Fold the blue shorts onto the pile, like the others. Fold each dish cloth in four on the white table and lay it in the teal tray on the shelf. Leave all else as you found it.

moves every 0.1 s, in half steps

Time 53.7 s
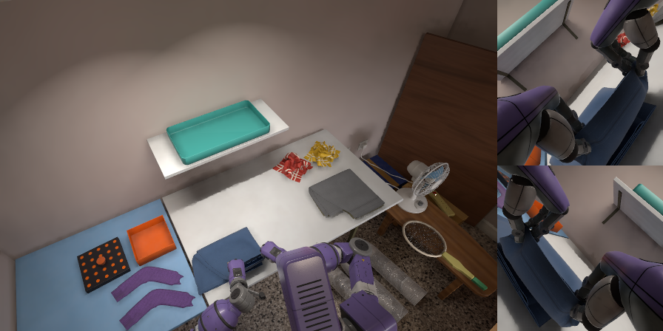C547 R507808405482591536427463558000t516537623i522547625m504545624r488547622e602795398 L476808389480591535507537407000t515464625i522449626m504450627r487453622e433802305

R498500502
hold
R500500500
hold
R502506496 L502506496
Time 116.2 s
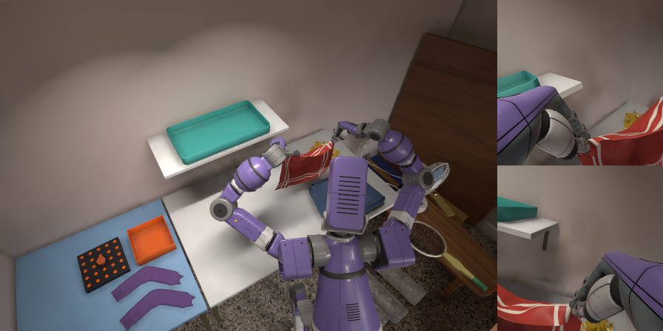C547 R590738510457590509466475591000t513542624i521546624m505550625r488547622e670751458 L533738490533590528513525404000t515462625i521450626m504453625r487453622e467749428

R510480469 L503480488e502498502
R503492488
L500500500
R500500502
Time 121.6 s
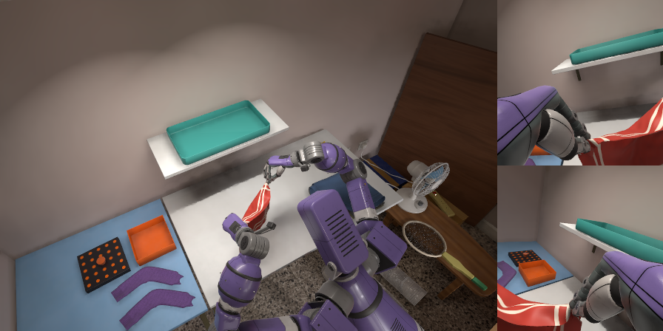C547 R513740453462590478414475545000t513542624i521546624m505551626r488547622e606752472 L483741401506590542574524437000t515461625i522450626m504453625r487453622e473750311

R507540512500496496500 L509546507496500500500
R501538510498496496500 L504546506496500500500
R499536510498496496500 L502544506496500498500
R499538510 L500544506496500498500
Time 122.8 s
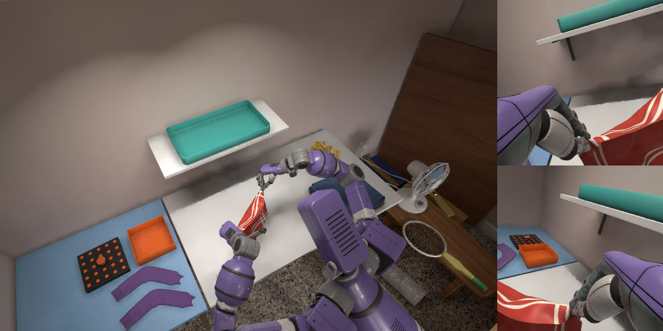C547 R506762462470592474411483542000t513542624i521546624m505551626r488547622e606763474 L477766408510593536575517436000t515461625i522450626m504453625r487453622e471760310

R471532516498500498500 L471530518
R471532518 L471532518
R471528518 L471528516500500498500
R469530516 L469530516
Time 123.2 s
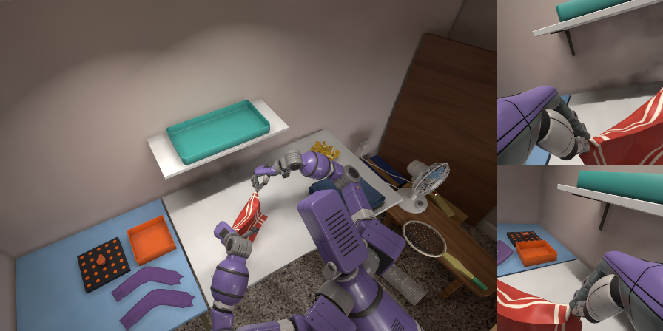C547 R500769466471592473411484542000t513542624i521546624m505551626r488547622e602765474 L471772412511593536575515436000t515461625i522450626m504453625r487453622e470763311

R469530516 L467528516
R467530516500500498500 L467530516
R469528516 L469528516500500498500
R467528516 L467528516
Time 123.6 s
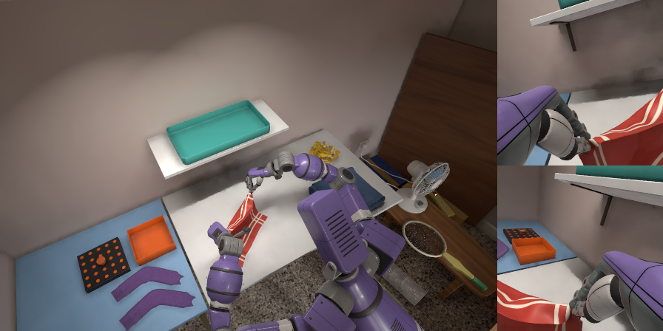C547 R493775469472592473410485542000t513542624i521546624m505551626r488547622e597768473 L464778415512593535575514436000t515461625i522450626m504453625r487453622e470767312

R469528518500502498500 L469528516
R467528516 L469528516
R467530516 L467530516498498500500
R469530516 L469528516
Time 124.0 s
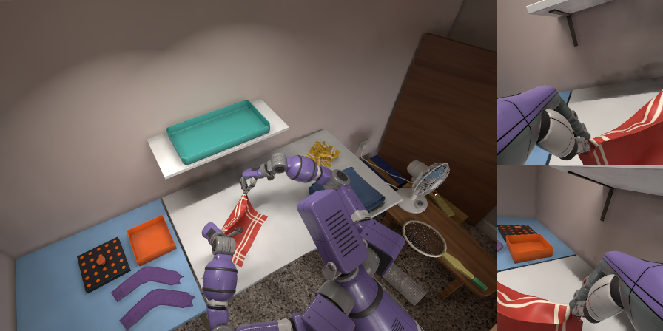C547 R486781473473592473410486542000t513542624i521546624m505551626r488547622e591770472 L457784419512593535576514436000t515461625i522450626m504453625r487453622e469770315

R469530516500500500500 L469530516
R471528516 L469530516e499508510
R471530516 L469528516e499506510
R469530516 L471528516e499508510
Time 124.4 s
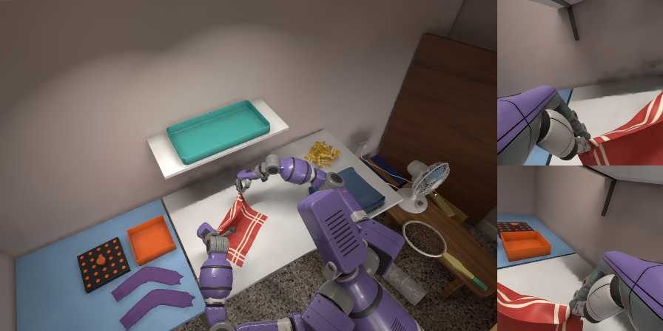C547 R480788476473592472410486542000t513542624i521546624m505551626r488547622e586773470 L451790422512593534576514436000t515461625i522450626m504453625r487453622e469771317

R467530516 L469530516
R469528516 L469530516
R471528516 L471530516
R469530516 L469530516
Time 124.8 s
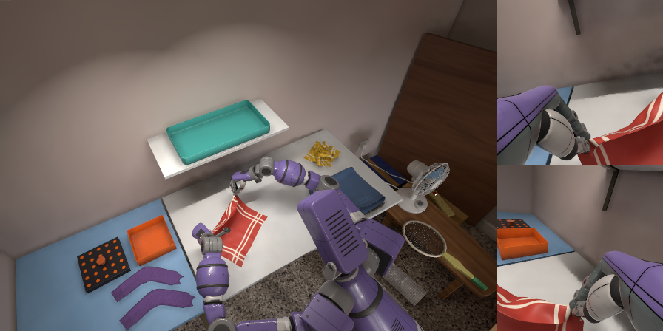C547 R474794479473592472410486542000t513542624i521546624m505551626r488547622e579775468 L445797425512593534576514436000t515461625i522450626m504453625r487453622e469774320

R469530516e469500486 L469530516
R469528516 L471528516
R471528518 L469530516
R469530516 L469528518
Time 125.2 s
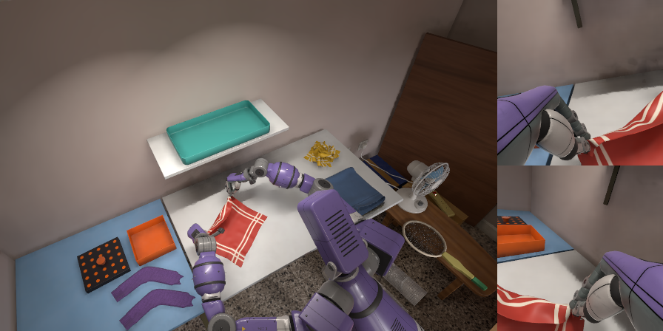C547 R467800483473592472410486542000t513542624i521546624m505551626r488547622e572775464 L438803429513593534576513436000t515461625i522450626m504453625r487453622e469777324

R471528516 L471528516
R481516509 L483518509
L492508503500500500500
R500500500 L500498500
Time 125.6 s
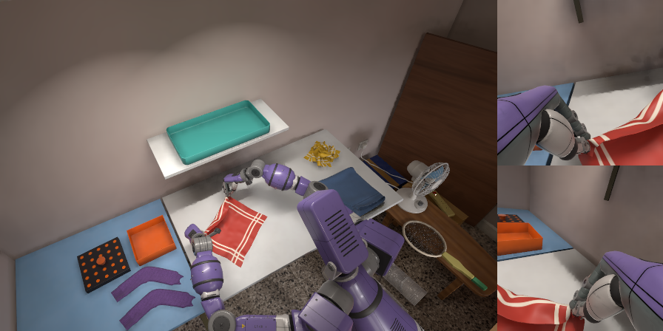C547 R464803485473592472410486542000t513542624i521546624m505551626r488547622e567776461 L435806431513593534576513436000t515461625i522450626m504453625r487453622e469779327

hold
hold
hold
L498498500
hold
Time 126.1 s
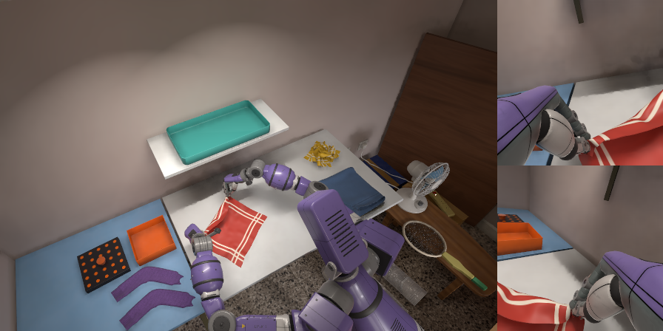C547 R464803485473592473410486542000t513542624i521546624m505551626r488547622e567776461 L435806431513593535576514436000t515461625i522450626m504453625r487453622e469778327

hold
hold
R514494495502500506500 L512494495504500506500
R527490490505500512500 L525490488507500512500
R537490485507500516500 L533488484509500515500
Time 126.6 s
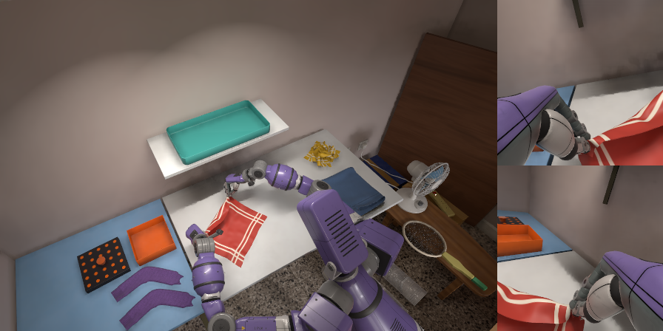C547 R466802484469592475411482542000t513542624i521546624m505551626r488547622e573778464 L437805430509593537575518436000t515461625i522450626m504453625r487453622e469779324

R537492483507498516500 L533490484509500515500
R535496483507498516500 L531494486507500514500e503502464
R533498486507500516500 L529496486507500514500e504502468
R533500484507500514500 L531498486507500514500e504504470
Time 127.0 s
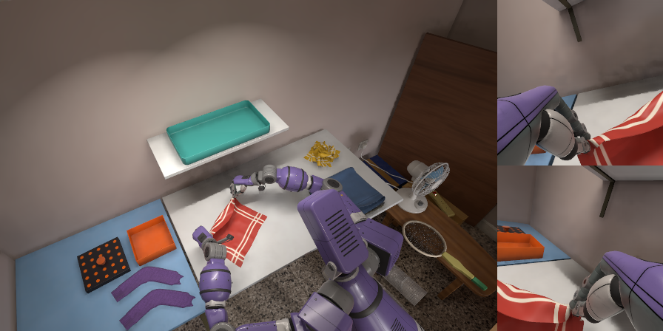C547 R473800481459589480414469541000t513542624i521546624m505551626r488547622e586782470 L443803427499591542572530438000t515461625i522450626m504453625r487453622e469779317

R535502483507500514500 L531502484509500515500
R533502484507500516500 L531504484507500516500
R533506484509498515500 L531506482507500516500
R533508484509498515500 L533508484507502514500
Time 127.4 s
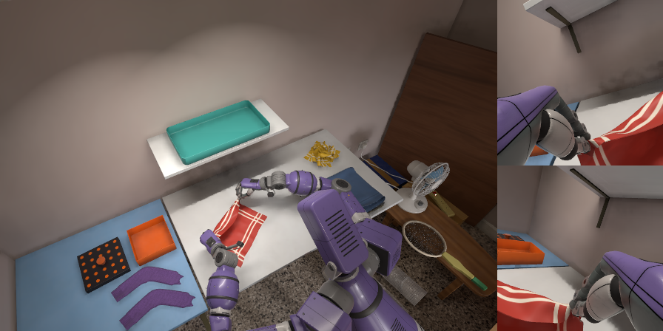C547 R480801477449585485418457538000t513542624i521546624m505551626r488547622e598787472 L449803423488587547568542440000t515461625i522450626m504453625r487453622e471782310

R533510484507500516500 L533510484509502513500
R533514484507500516500 L533514484509500515500
R531516482507500516500 L533516484507500516500
R529516484507500514500 L531516486507500514500
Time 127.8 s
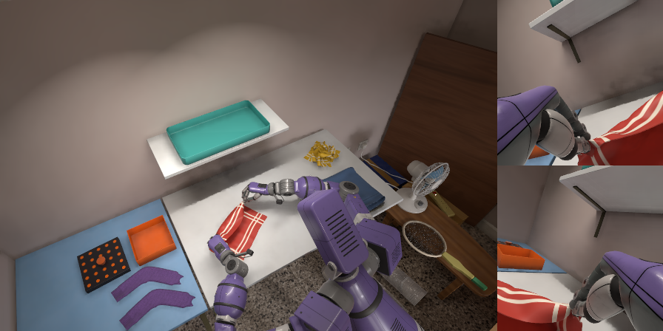C547 R487803474440579490424446536000t513542624i521546624m505551626r488547622e608793472 L456806420479583553563552443000t515461625i522450626m504453625r487453622e472786305

R529518484507498514500 L529518486509500513500
R529520484507498514500e539526491 L527520486509500513500
R527522486507500514500e537530489 L527522486507500514500
R525524488507500514500 L525524486507500514500e507514487
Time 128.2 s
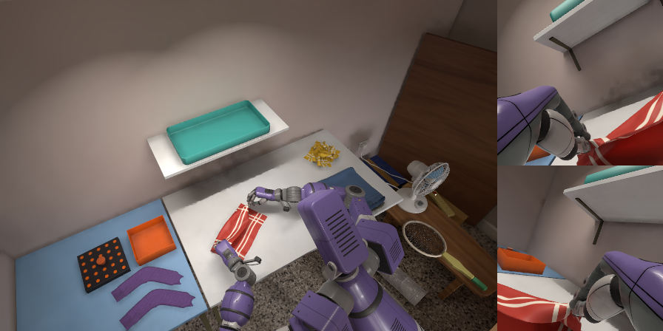C547 R493807471432573494429437532000t513542624i521546624m505551626r488547622e616799470 L462809417471577557557562446000t515461625i522450626m504453625r487453622e474791302

R523528486507500514500 L523528486507500514500e509518487
R523528488507500514500 L523528488507500514500e509520489
R519528489507500512500 L521528488507500512500e511524491
R514524493 L514518495
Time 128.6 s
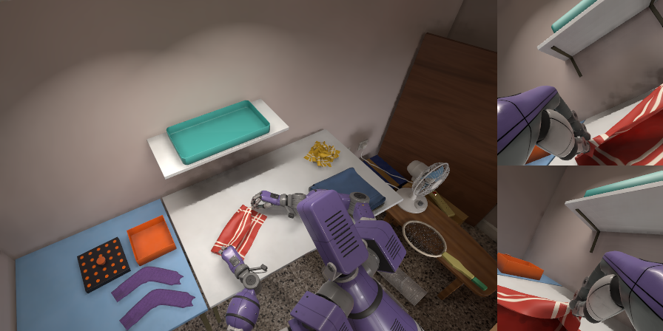C547 R497810469425566499436428528000t513542624i521546624m505551626r488547622e623806466 L466815414464570561551570450000t515461625i522450626m504453625r487453622e476794299

R506528496498498502500 L508508505
L505502514498500502500
R498524502
hold
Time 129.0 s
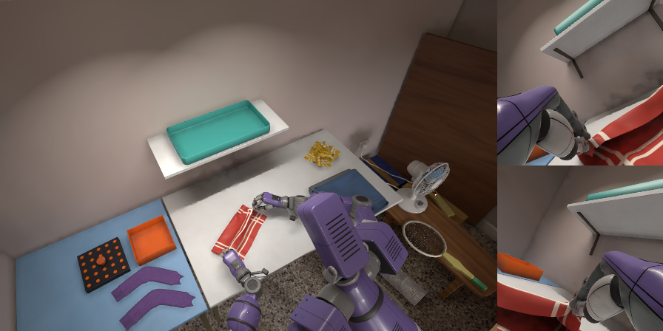C547 R498810468424566502437427526000t513542624i521546624m505551626r488547622e624808465 L466816412464569562550571451000t515461625i522450626m504453625r487453622e477796299

hold
hold
R498522504
R505514520496500500500 L506504522
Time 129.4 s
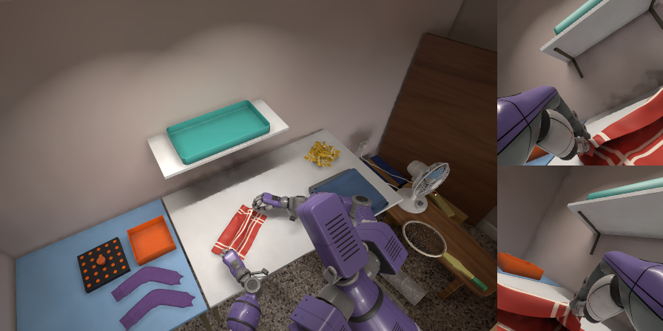C547 R498811468425566501437427526000t513542624i521546624m505551626r488547622e624808465 L466816412464569562550571451000t515461625i522450626m504453625r487453622e477796299

hold
hold
R503506518498500500500
hold
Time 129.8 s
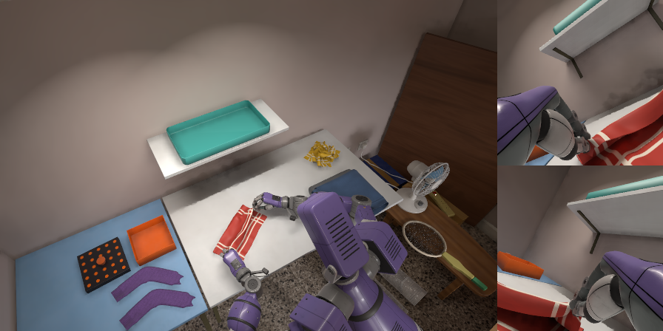C547 R498812468425566501437427527000t513542624i521546624m505551626r488547622e624808465 L467816412463569562550571450000t515461625i522450626m504453625r487453622e477796299

R503506516498500500500
Re500484506
Re501468514
R501502514e503456518
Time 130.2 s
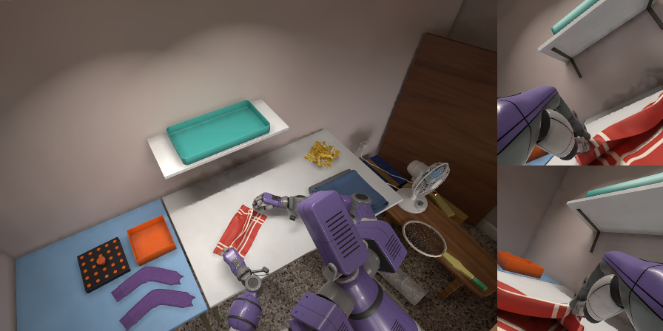C547 R498813470425566500436428527000t513542624i521546624m505551626r488547622e624805467 L467816414463570561550571450000t515461625i522450626m504453625r487453622e477796299

Re503454518
Re501458514
Re501458514
Re499460512
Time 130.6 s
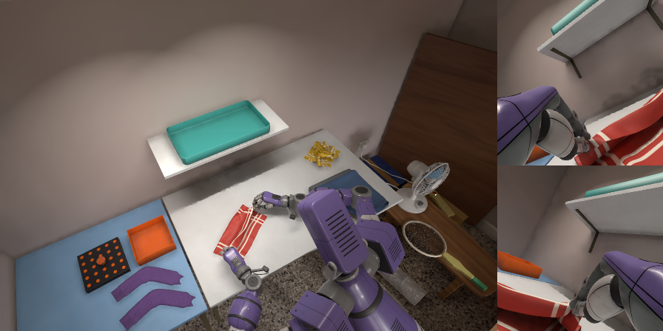C547 R498812470425566500437427527000t513542624i521546624m505551626r488547622e624796470 L467816414463570561550571450000t515461625i522450626m504453625r487453622e477796299

Re497458512
Re497456512
Re493458511 L500504500
Re493454511
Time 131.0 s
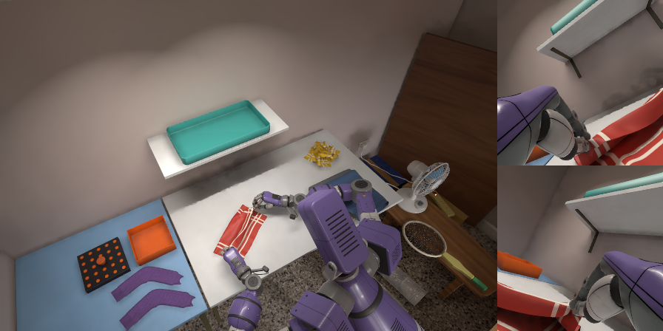C547 R498812471425566501437427527000t513542624i521546624m505551626r488547622e623788472 L467816414463570561550571450000t515461625i522450626m504453625r487453622e477796299

R500502500e489454509
Re484456507
Re486450507
Re488462505
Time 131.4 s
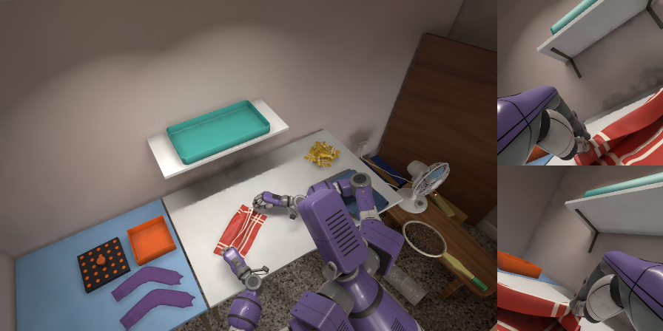C547 R498812471425566501437427527000t513542624i521546624m505551626r488547622e621778474 L467816414463570561550571450000t515461625i522450626m504453625r487453622e477796299

hold
hold
hold
R500502498495500492500 L502502500498500496500
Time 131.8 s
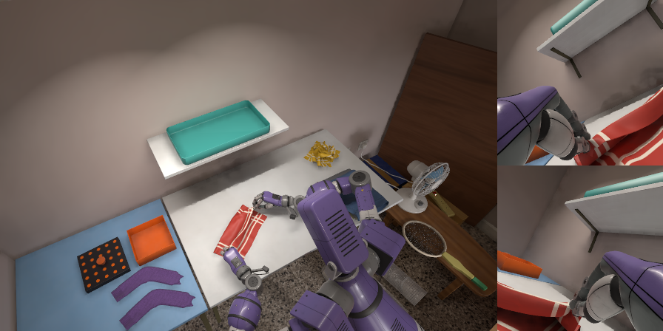C547 R498812471425566501437427527000t513542624i521546624m505551626r488547622e620776474 L467816414463570561550571450000t515461625i522450626m504453625r487453622e477796299

R502500494493502482500 L504502498496500494500
R501500492492502478500 L506500496495500492500
R503502492492504478500 L508500495495500492500
R503506492490504479500 L508500497495500492500
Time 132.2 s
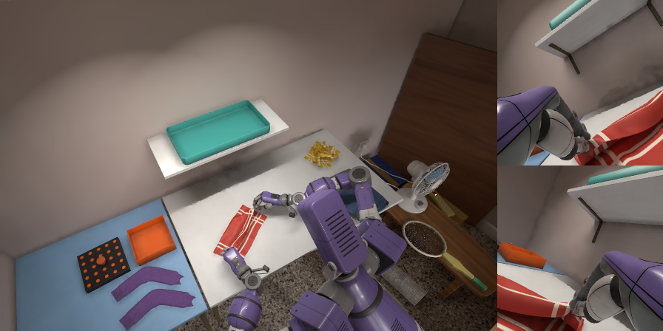C547 R499813469434575498428438532000t513542624i521546624m505551626r488547622e618767474 L468816414467573559554566448000t515461625i522450626m504453625r487453622e476795299

R503506492490502477500 L508500495495500492500
R503506492492502478500 L508500495497500492500
R505508492495502480500 L510502493498500494500
R509512489495502484500e488474495 L512506493496500494500
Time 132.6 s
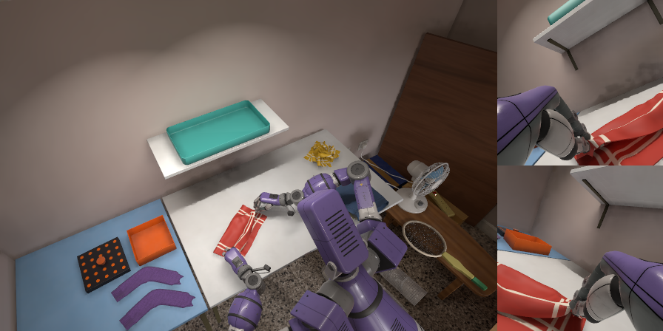C547 R501814467446584494421451537000t513543624i521546624m505551626r488547622e613756473 L470816413471576558557562446000t515461625i522450626m504453625r487453622e476794299

R511514489497502486500e494484496 L514510493496500494500
R511518491497502486500 L512512495498500494500
R510520493497500486500 L510516495498500494500
R506520496497500488500 L504514498498500494500
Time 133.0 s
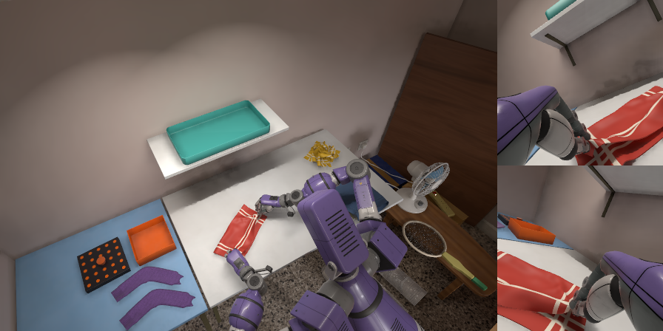C547 R503818465454588492417460539000t513543624i521546624m505551626r488547622e612753472 L473819411474579556559559445000t515461625i522450626m504453625r487453622e476794298

R502520498499502490500e490502501 L502516500496500494500
R498524500499502492500e488512503 L498518500496500494500
R498524500500502494500 L498520500498500494500
R498514500 L498514500
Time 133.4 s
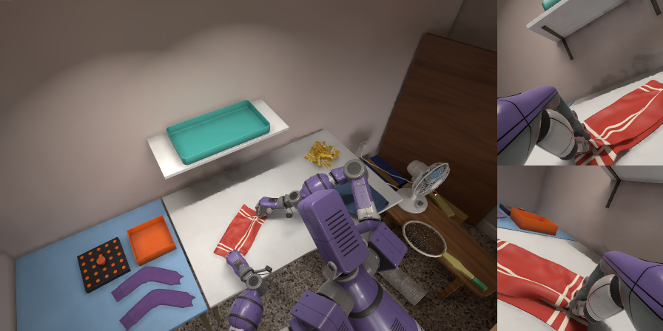C547 R503823465459591492415465540000t513543624i521546624m505551626r488547622e609754472 L473823411477581554562555444000t515461625i522450626m504453625r487453622e477794299

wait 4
L500502500
hold
hold
R502498500498500498500t506533482i497484491m500489494r499502500 L502498498498500496500t505465481i497521489m501509494r500498500
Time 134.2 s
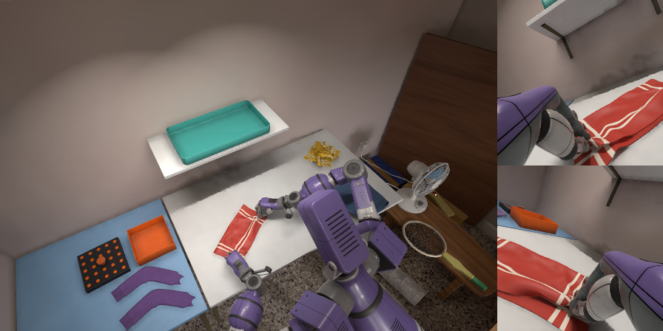C547 R503823465460591492415466540000t513543624i521546624m505551626r488547622e609754472 L473823411478581554562555443000t515461625i522450626m504453625r487453622e477795298

R504498500498500496500t504512494i500501500m499501498r499511501e504496500 L502494496496500494500t502484492i499502498m500496498r499489501
R504496502500500494500t502489500i500518502m499511499r499520500e502490498 L502492496496500494500t501508499i500487500m500482500r499480500
R506498502500500494500t502479501i499523501m499516500r499521500e502490498 L504494496494500494500t500518501i499481500m500479501r499479500
R506496500500500494500t501475501i500520500m500516499r501514499e498488496 L504496494494498494500t501521501i499482499m501481500r501486499
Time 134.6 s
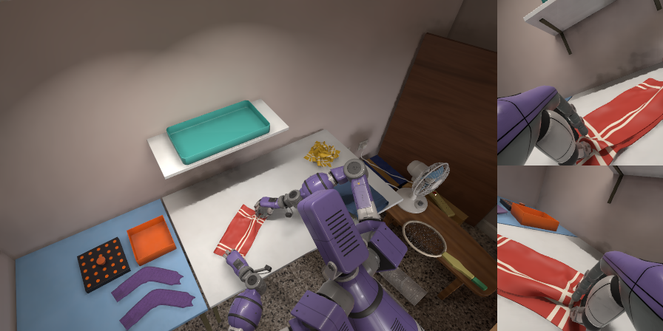C547 R504822465463593491414469540018t515531624i521564626m504563625r486567622e609752472 L474822410481584550564549441020t515470624i521436626m503435625r486433622e476793298

R506496500499502492500t500485501i499513499m500512500r501507500e500484496 L504494494494498494500t500514501m501490500
R506498500501502492500t500496500i500504500m500505500 L502494496494498494500t500504500i500496500m501496500
R506496502501502492500r500501500 L502494496492498497500
R504492502502500494500e496484494 L502494496492498497500t500499500r500499500
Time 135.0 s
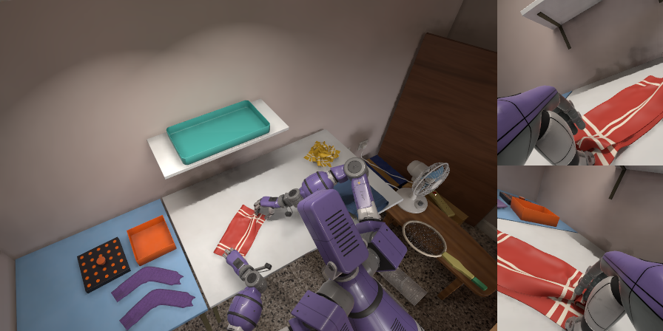C547 R506822465468594492413474541034t515522624i521571626m504571625r487571622e608749471 L474821409483587546567544440035t515478624i521428625m504428625r487429622e475791299

R504492500502500494500e498488496 L504492496492498497500
R502492500500502494500e498488496 L502490498492498497500
R502490500500502494500e498482494 L502488498494498496500
R502490502502502494500e493482492 L500490498494498496500
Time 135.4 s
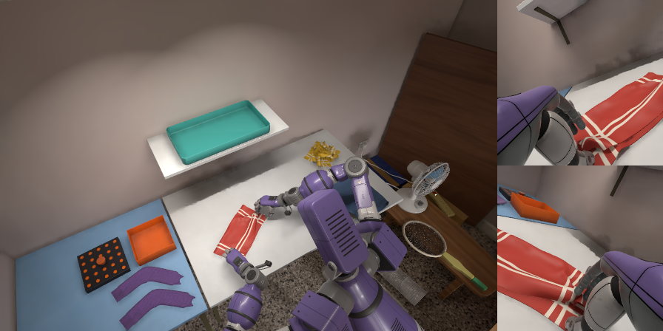C547 R507820465472596493412477542034t515522624i521571626m504571625r487571622e608746470 L475819408485590541569539439034t515478624i521429626m504428625r487428622e475789301

R500486500502500494500e493482492 L502490498494498496500
Re496490496 L502494498
R500496500500500498500
L500500500498500500500
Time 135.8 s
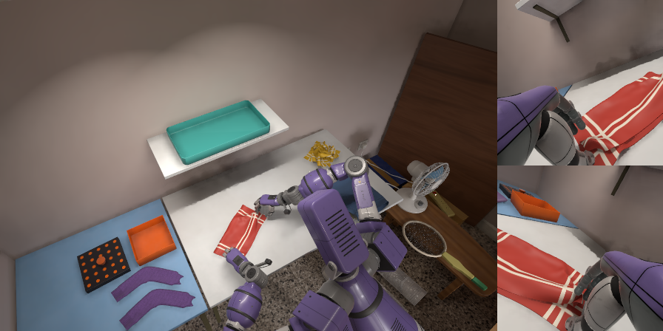C547 R507818465474596494411479542034t515523624i521571626m504571625r487571622e607743469 L475818407486591539570537439034t515478624i521429626m504428625r487428622e474788302

hold
R500502500
hold
hold
Re507522508
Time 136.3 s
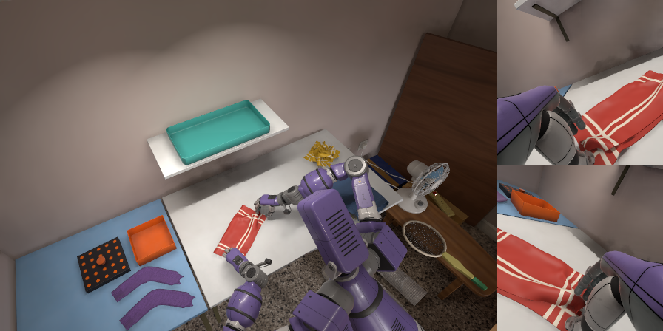C547 R507818465474596494411479542034t515523624i521571626m504571625r487571622e607743469 L475818407486591538570536438034t515478624i521429626m504428625r487428622e474788302

Re517540515
Re521556519
Re519558517
Re517560515
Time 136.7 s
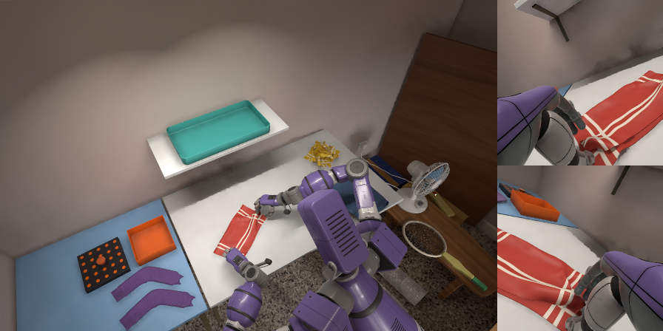C547 R507818465474596494412479542034t515523624i521571626m504571625r487571622e611753472 L475818407486591538570536438034t515478624i521429626m504428625r487428622e474788302

Re517556513
Re513558509 Le500500500
Re513556507
Re510558505
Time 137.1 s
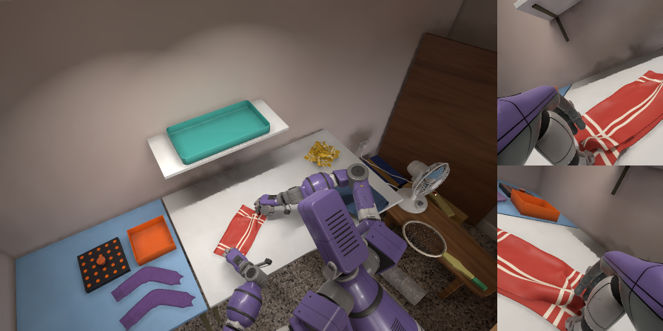C547 R507818465475597494411479542034t515523624i521571626m504571625r487571622e614765474 L475818407486591538570536438034t515478624i521429626m504428625r487428622e474788302

Re508556503
Re502556500
Re502552498
Re500554496
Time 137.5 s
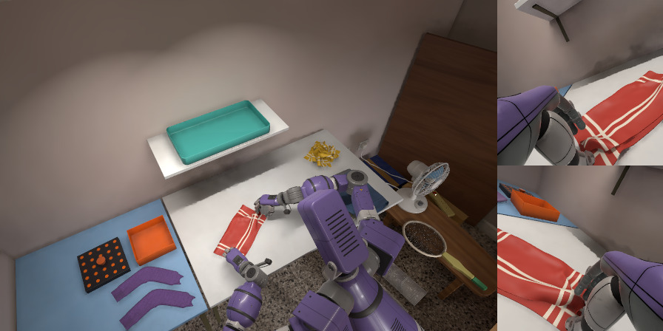C547 R507818465475596493412479542034t515523624i521571626m504571625r487571622e615776475 L475818407486591538570537438034t515478624i521429626m504428625r487428622e474788302

Re496554494
Re498554494
R498486502502494496500e492530497 L502484504494504498500
R498466506505488490500 L505460508482510497500
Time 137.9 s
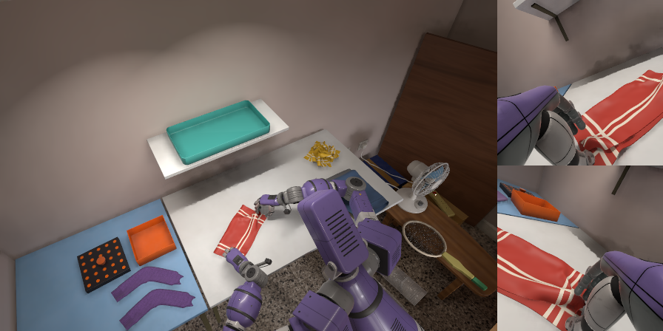C547 R507818466476597493411480540034t515523624i521571626m504571625r487571622e614786474 L475817408487592537569535437034t515478624i521429626m504428625r487428622e473788303

R499450512507482487500 L509446511474516496500
R499450514507480485500 L515446513470518494500e484452549
R497458514507480485500 L519456515472518496500
R497466514507478485500 L519466515474520496500
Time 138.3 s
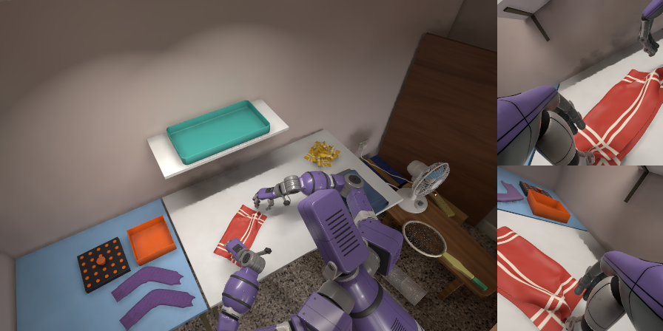C547 R507808468486599496405488527034t515523624i521571626m504571625r487571622e610780474 L478807410493598519562520424034t515478624i521429626m504428625r487428622e470779311

R497474518505474488500 L521476515478524498500
R497480520503470492500 L521482519486530499500
R500484522504468496500 L524488522492532499500
R498484524504466496500 L524488526492534499500
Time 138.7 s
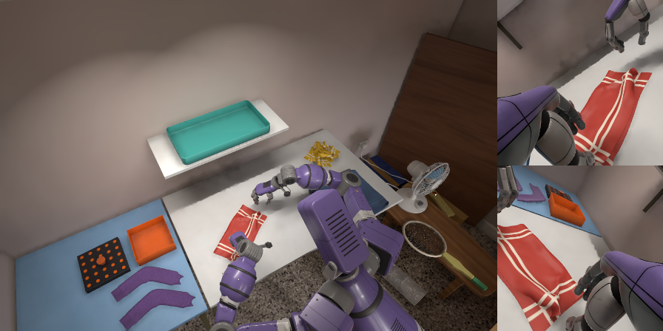C547 R507804472493600497401493509034t515523624i521571626m504571625r487571622e606777474 L482803412496600509548510413034t515478624i521429626m504428625r487428622e469776318

R498486526504466496500 L528490530492534499500
R496490528504468494500 L529492534492534499500
R496494528504468494500 L531494536492532499500
R496496530504466494500 L531496538492532499500e502490550
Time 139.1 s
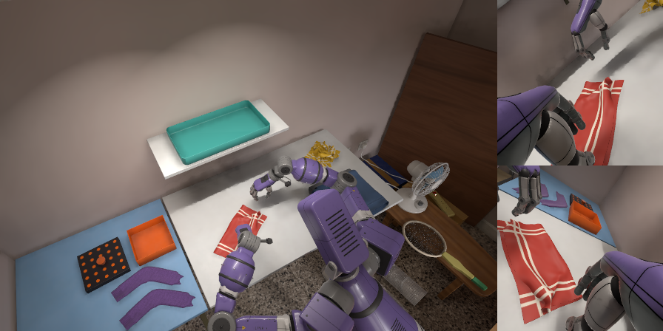C547 R506801478498600498402498482034t515523624i521571626m504571625r487571622e600776474 L489801420499600502522503403034t515478624i521429626m504428625r487428622e469775327

R498498524504474496500 L524498530494524498500e501492536
hold
L504500502
L500500498502500500500
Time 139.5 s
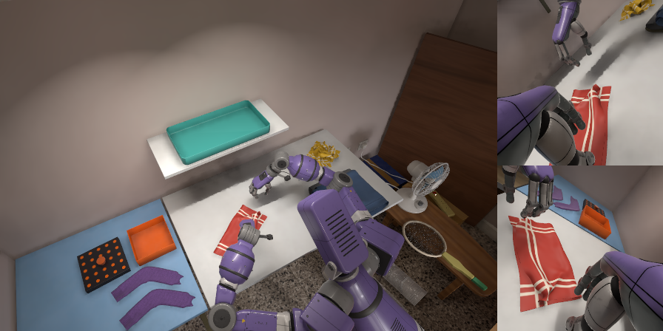C547 R506801481500600500404500471034t515523624i521571626m504571625r487571622e596775473 L492801423500600500512500401034t515478624i521429626m504428625r487428622e469774332

hold
hold
L500500500
R498500494500498500500 L498500498500502500500
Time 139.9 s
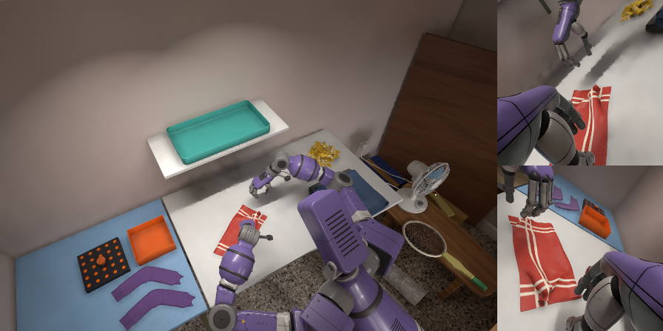C547 R506801481500600500404500471034t515523624i521571626m504571625r487571622e596775473 L492801423500600500512500401034t515478624i521429626m504428625r487428622e469774331

R488502469500486500500 L486504495500510500500
R478504443500476500500e477502494 L473508492500518500500
R473508432500470500500e473504492 L469512490500522500500
R475510436500470500500e471504492 L471516490500522500500
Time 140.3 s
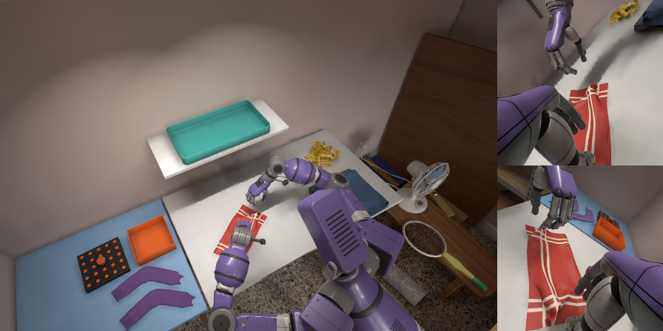C547 R502802470500600500411500455034t515523624i521571626m504571625r487571622e592776472 L487803422500600500499500400034t515478624i521429626m504428625r487428622e469775328

R478516443500470500500e469510490 L475520492500522500500
R478516449500472500500e471508490 L477522494500522500500
R481520453498470500500 L482526495500524500500
R485524459498470500500 L484530497500524500500
